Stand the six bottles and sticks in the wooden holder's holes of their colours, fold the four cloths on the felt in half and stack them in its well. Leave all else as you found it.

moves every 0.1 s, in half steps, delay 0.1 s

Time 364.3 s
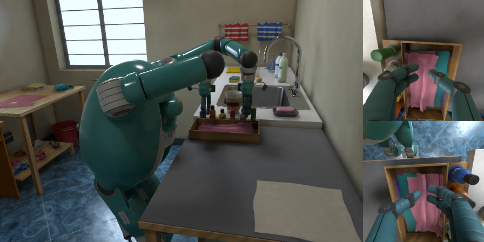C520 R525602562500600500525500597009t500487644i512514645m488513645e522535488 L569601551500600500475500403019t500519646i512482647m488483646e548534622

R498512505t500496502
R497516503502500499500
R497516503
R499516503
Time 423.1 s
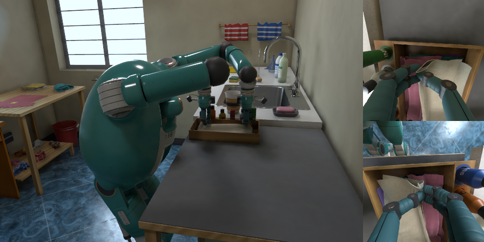C520 R525613562505599516525483595000t500495642i512506645m488507645e525540481 L569613550505599516475517405000t500495642i512485646m488488643e554540613

R501502510503500501500 L504502511503500501500
R501502510504500499500 L503502509
R503500508e498494507 L503502508502500499500
R502500506 L502500506
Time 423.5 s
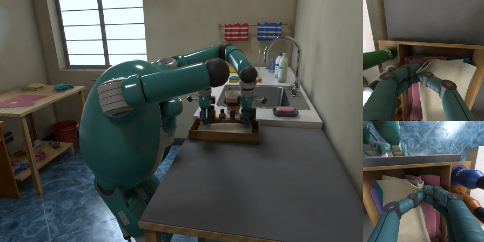C520 R526614564505598518525481595000t500495642i512506645m488507645e525540481 L570614553504598518475518405000t500495642i512485646m488488643e554540614

R501500504 L501500504
L501500502
hold
hold
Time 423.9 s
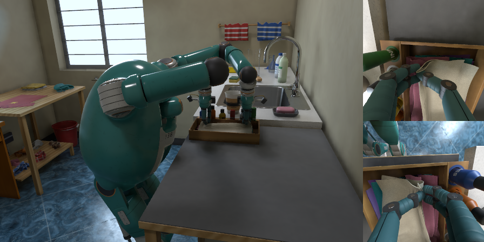C520 R526614565505598518525481595000t500495642i512506645m488507645e525540482 L570614553505598518475519405000t500495642i512485646m488488643e554540615

R500502500502500499500 L500500500504500499500
R501502502506500498500 L500502500506500498500
R501504504508500497500 L500504500508500497500
R501506504508500499500 L500504500509500497500
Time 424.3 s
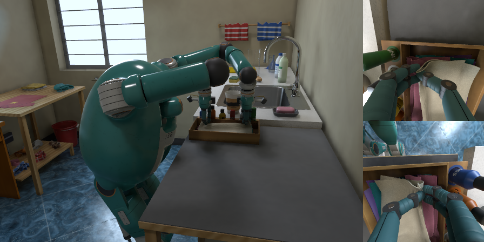C520 R526614565506597521525478594000t500495642i512506645m488507645e525540481 L570614554506597522475523406000t500495642i512485646m488488643e555540613

R499506504510500499500 L500506500509500497500
R500504506511500496500 L500506500509500497500
R502504506509500497500 L500506500510500499500
R501506504508500499500 L502504499510500499500
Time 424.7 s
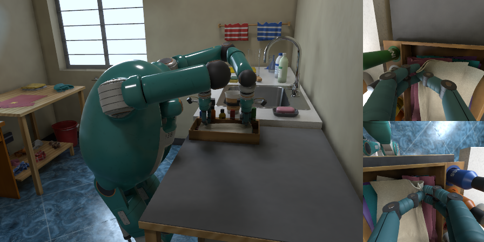C520 R526615567508596528524470592000t500495642i512506645m488507645e526542478 L570615554508595529476530408000t500495642i512485646m488488643e556541609

R501504504508500499500 L502504499508500497500
R501502502506500498500 L500502500506500498500
R499502503504500499500
hold
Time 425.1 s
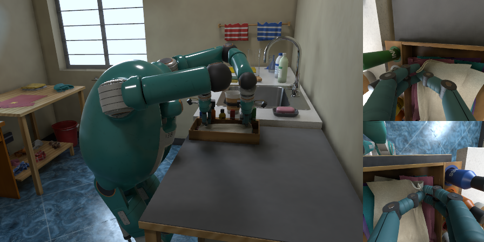C520 R527616567509594533524466591000t500495642i512506645m488507645e527543476 L570616554509594533476534409000t500495642i512485646m488488643e557541606

L500502500
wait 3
Rt500512494i500490495m500490495 Lt500490493i500516494m500503499
Rt500502498i500498498m500498498 Lt500503499i500509497m500500501
Rt500491502i500507501m500507501 L500498500t500518503i500501500m500496503
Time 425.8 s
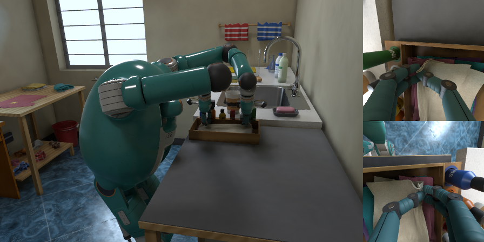C520 R527616567509594533524466591000t500494643i512506645m488507645e527544476 L570616554509594533476534409000t500495642i512486646m488488643e557541606

Rt500487503i500511502m500510502 Lt500522503i500497500m500495503
Rt500487503i500511502m500511502 Lt500522504i500495501
Rt500493501i500506501m500506501 Lt500511501
Rt500498501 Lt500503500
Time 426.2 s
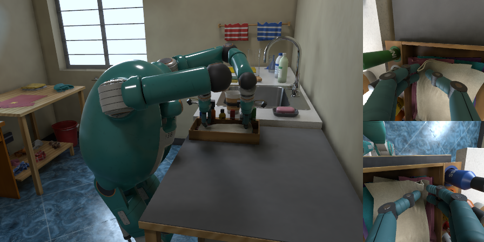C520 R527616568509594533524466591017t500482645i512516646m488516646e527544476 L570616554509594533476534409017t500518645i512484646m488484646e557541606

hold
R502498499
L500498500
R501496502 L501496502
R501494502 L501494502
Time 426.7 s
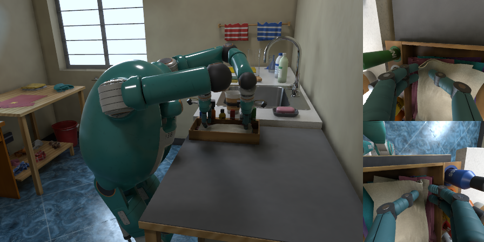C520 R527616567509594533524466591018t500482646i512517646m488517646e526543476 L570616554509594533476534409019t500518645i512483647m488483646e557541606

R501492502 L501492502
R501490504 L501490502
R499486504 L501488504
R499484504496500501500 L501484504498500501500
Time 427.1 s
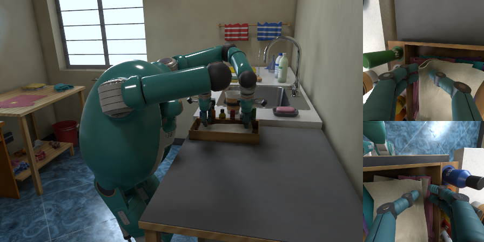C520 R527614568509594533524466591018t500482646i512517646m488517646e526542477 L570614554509594533476534409019t500518645i512483647m488483646e557540607

R501482502492500501500 L501480502494500502500
R500478500490500501500 L500478500488500502500
R499474498488500502500 L497476499486500503500
R499472496485500505500 L499472496485500505500
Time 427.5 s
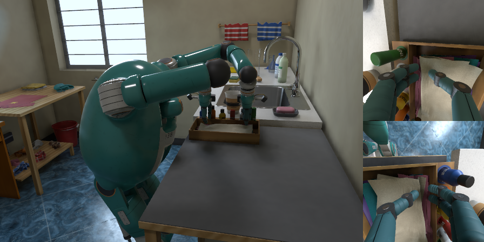C520 R527609568508596527525472593018t500482646i512517646m488517646e525539480 L571609555507596527476528407019t500518645i512483647m488483646e555538612

R499472492481500506500 L497470492481500506500e483482525
R499470490479500505500 L498470488479500505500
R496472489479500505500 L495472487480500505500
R495474487480500505500e488474521 L495476487481500506500
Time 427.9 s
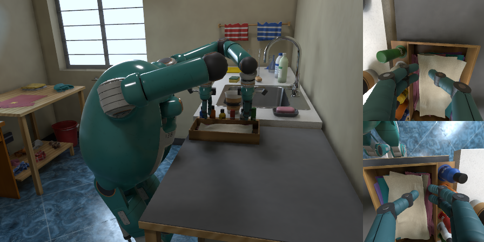C520 R526603566503599513525487596018t500482646i512517646m488517646e523534485 L570603552504599513475514404019t500518645i512483647m488483646e551535617

R497480486482500504500 L495482487483500506500
R498486488484500503500 L498486488486500503500
R499490492491500503500 L499490492490500501500
R501496496496500501500 L499496498494500502500
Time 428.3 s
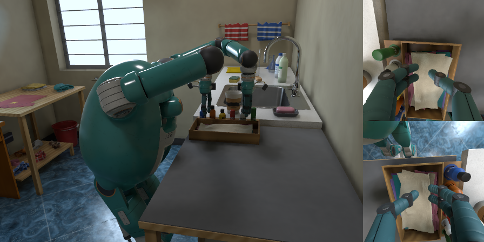C520 R525599563500600501526499597018t500482646i512517646m488517646e522531489 L569599549501600501474502403019t500518645i512483647m488483646e549534621

hold
L500500500
hold
R499498498t500492499i500508500m500508500 L499498498t500509501i500491500m500491501
R498496494t500483499i500517500m500517500 L500496494t500517501i500483500m500482501
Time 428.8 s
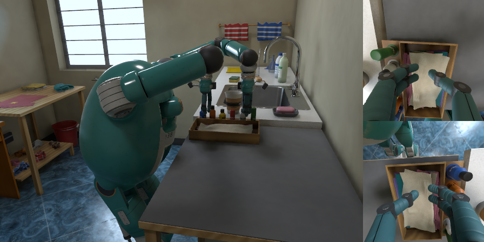C520 R525598563500600500526500597019t500481646i512517646m488517646e521531489 L569598549500600500474500403019t500519645i512482647m488483646e549535621

R499492490t500476500i500524500m500524500 L499494490t500524500i500476500m500475500
R500490487t500474500i500527500m500527500 L499492485t500527500i500473500m500473500
R501490485t500473500i500528500m500528500 L499490485t500527499i500472499m500472499
R499488484t500471500i500528500m500527500 L499488484t500529499i500473499m500472499
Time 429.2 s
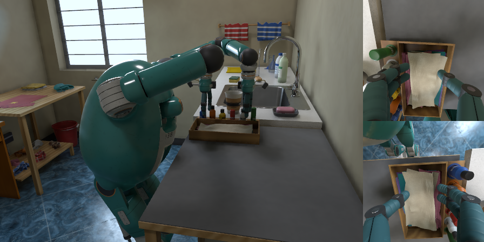C520 R525597560500600500526500597072t500455646i512544647m488544647e522530486 L569597547500600500474500403074t500546646i512456647m488456647e550534619

R498488482500502500500t500475500i500524500m500526500 L500486481500502500500t500522500i500480500m500478500
R500486481t500483499i500517499m500517499 L500486481t500514500i500486500m500486500
R499486479t500493499 L499486479i500491500m500492500
R500486477 L499486477t500504500
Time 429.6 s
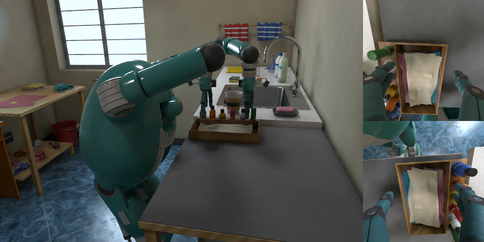C520 R525594556500600500527500596126t500426646i512573647m488573647e522528482 L569594543500600500473500404126t500572646i512430647m488429647e552533615

R500486475 L500486475
R500486475 L499486473500502500500
R499488473498502501500 L501486472
R501486472e497486473 L501488472
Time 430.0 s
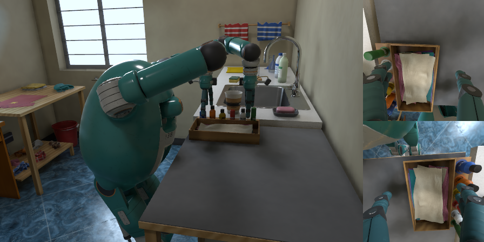C520 R525591551500600500527500596126t500425645i512574646m488574647e522526476 L569591537500600500473500404126t500576646i512426647m488426647e554532609

R502486470e496484470 L501488472
R502486468 L502486470
R502486468 L503486467
R503488467 L503488467
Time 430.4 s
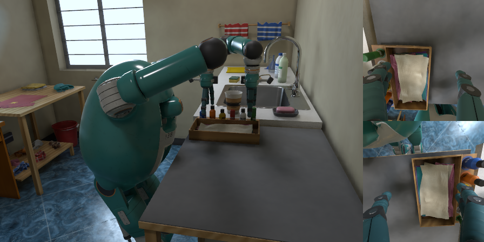C520 R525588544500600499528500596126t500425645i512574646m488574647e522523469 L569588530500600500473500404126t500576646i512426647m488426647e556531603

R503488465 L503488467
R503488465 L503488467
R503490465 L503488467
R501490466 L501490466e503488465
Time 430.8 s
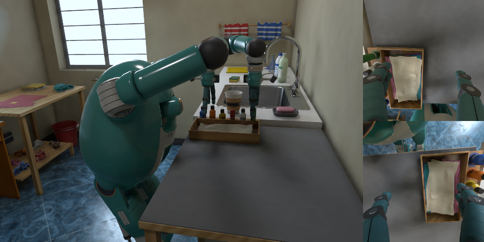C520 R526585536500600500527500596126t500425645i512574646m488574647e521523461 L570585523500600500473500404126t500576646i512426647m488426647e557530596

R501490466 L499492466
R498492465 L499492466
R498494465 L499494466
R499494466 L497494467
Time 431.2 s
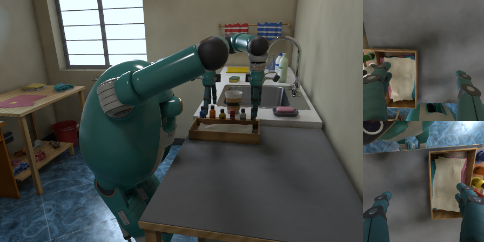C520 R526583528500600499527500596126t500425645i512574646m488574647e519522454 L570583515500600500473500404126t500576646i512426647m488426647e558528588

R497492467 L498492469
R497492467 L498492469
R497494467500502500500 L498494469
R498496469e486492467 L498496469500502500500
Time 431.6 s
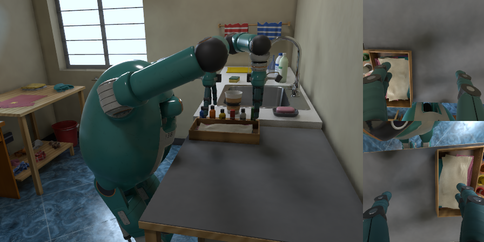C520 R525582521500600499528500596126t500425645i512574646m488574647e517522446 L569582508500600500472500404126t500576646i512426647m488426647e558528581

R496496470 L498496471
R497496472 L497496472
R497496473 L495496472
R495496474 L495496474
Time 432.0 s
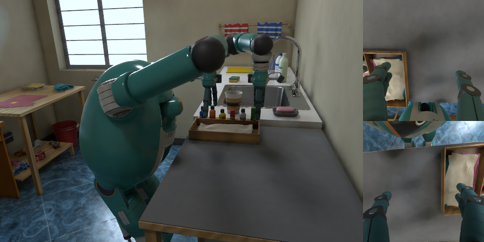C520 R524581514500600499528500596126t500425645i512574646m488574647e515521440 L568581502499600500472500404126t500576646i512426647m488426647e558528575

R496498476 L496498476
R497498478 L497498480
R497498480 L497498480
R498498482 L498498482
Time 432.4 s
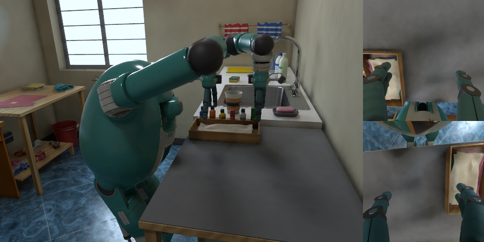C520 R524580509500600499528500596126t500425645i512574646m488574647e513522435 L568580497499600500472500404126t500576646i512426647m488426647e557528570

R497498484 L497500484
R497500486 L498500488
R499500490 L499500490
hold
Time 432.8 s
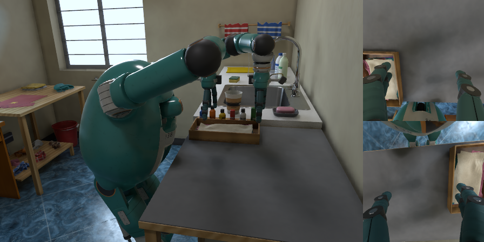C520 R523580506500600499528500596126t500425645i512574646m488574647e511522432 L567580494499600500472500404126t500576646i512426647m488426647e557528567

hold
R500500500
hold
hold
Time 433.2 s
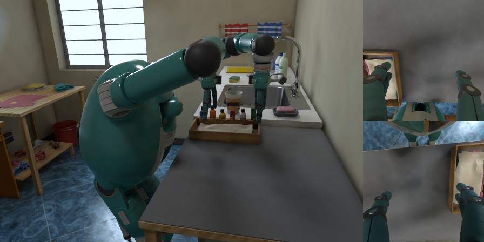C520 R523580505500600499528501596126t500425645i512574646m488574647e511522432 L567580493500600500472500404126t500576646i512426647m488426647e557528567

hold
hold
hold
hold
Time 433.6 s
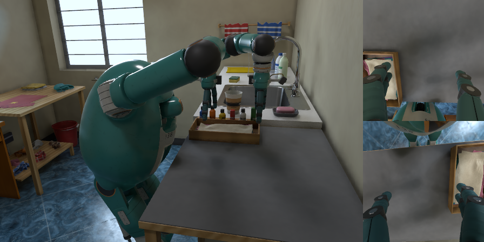C520 R523580505500600499528501596126t500425645i512574646m488574647e511522432 L567580493500600500472500404126t500576646i512426647m488426647e557528567

hold
hold
hold
hold
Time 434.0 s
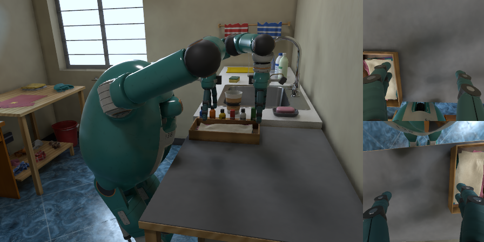C520 R523580505500600499528501596126t500425645i512574646m488574647e511522432 L567580493500600500472500404126t500576646i512426647m488426647e557528567

done
